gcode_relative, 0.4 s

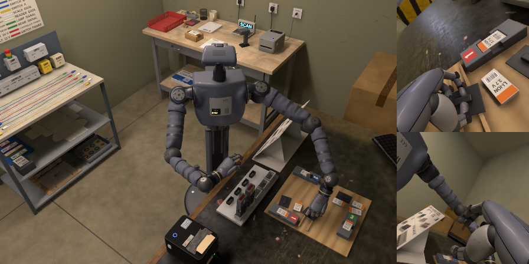R 442 46 1124, -54 64 -54, -24 50 83, 46, tips 15 16 124, 23 77 126, 6 77 126, -10 40 66, -22 39 59. L 603 425 866, -4 -4 -100, -77 64 0, 3, tips 18 -33 107, 24 -57 108, 7 -45 63, -10 -42 56, -22 -41 52. Base. Camera 1597 -162 2362, -75 2 -66, 6 100 -4

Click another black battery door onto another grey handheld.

T1 G91 G1 X0.0 Y0.0 Z0.0 A0.0 B0.0 C0.0 S46.3
T2 G91 G1 X0.0 Y0.0 Z0.0 A0.0 B0.0 C0.0 S0.0
T2 M100 (thumb) 1.2 -1.0 0.1
